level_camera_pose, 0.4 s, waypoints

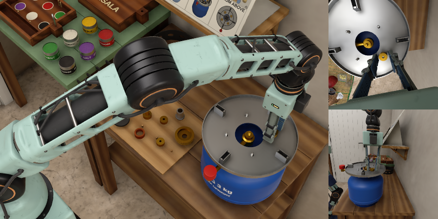R 253 974 610, 0 100 0, 61 0 79, 34. Camera 1214, -2 82 57, 100 2 0
R563744403500600500561500579034

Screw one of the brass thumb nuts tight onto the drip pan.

R563743403500600500513500599000
